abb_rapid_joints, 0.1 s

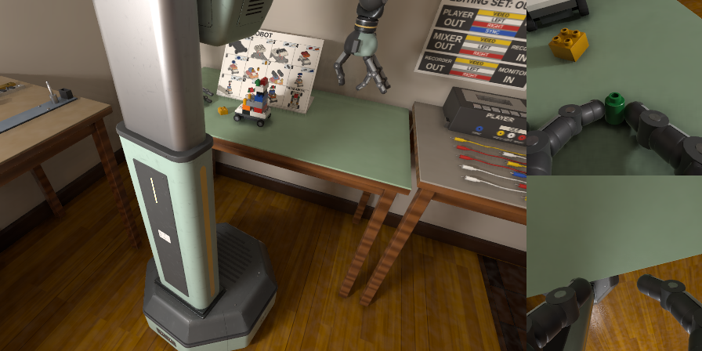R joints 119 58 -130 134 -69 0 -109, 381 -281 981, 0 0 -100, -1 -100 0, 36, tips 0 -28 145, 23 102 129, 0 26 147, -23 103 129. L joints 46 67 -111 79 -13 56 93, 304 302 757, -6 -89 -45, -97 16 -19, 14, tips 0 17 145, 23 -78 145, 0 -15 147, -23 -77 145. Torso joints 797. Base. Camera -509 -495 1299, 68 38 -63, 53 -85 7
T_ROB_R: MoveAbsJ [119.0,58.1,-130.3,133.9,-68.8,0.3,-108.9], vmax, fine, tool0;
T_ROB_R: g_MoveTo 35.9;
T_ROB_R: Set_thumb [0.0,-27.6,145.0];
T_ROB_R: Set_index [23.0,102.4,129.4];
T_ROB_R: Set_middle [0.0,25.9,146.9];
T_ROB_R: Set_ring [-23.0,102.6,129.2];
T_ROB_L: MoveAbsJ [45.8,67.0,-111.2,79.3,-12.6,56.2,92.5], vmax, fine, tool0;
T_ROB_L: g_MoveTo 13.9;
T_ROB_L: Set_thumb [0.0,16.7,144.8];
T_ROB_L: Set_index [23.0,-77.8,145.3];
T_ROB_L: Set_middle [0.0,-14.9,146.8];
T_ROB_L: Set_ring [-23.0,-77.3,145.2];
Set_torso [797.4];
Set_base [0.0,0.0,0.0];

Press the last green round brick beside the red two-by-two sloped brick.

T_ROB_R: g_MoveTo 36.3;
T_ROB_R: Set_thumb [0.0,-28.0,145.1];
T_ROB_R: Set_index [23.0,102.5,129.5];
T_ROB_R: Set_middle [0.0,26.3,146.9];
T_ROB_R: Set_ring [-23.0,102.1,128.9];
T_ROB_L: g_MoveTo 34.1;
T_ROB_L: Set_thumb [0.0,29.7,144.8];
T_ROB_L: Set_index [23.0,-91.8,137.3];
T_ROB_L: Set_middle [0.0,-26.9,146.8];
T_ROB_L: Set_ring [-23.0,-93.3,136.2];
Set_base [-0.1,-0.1,0.0];
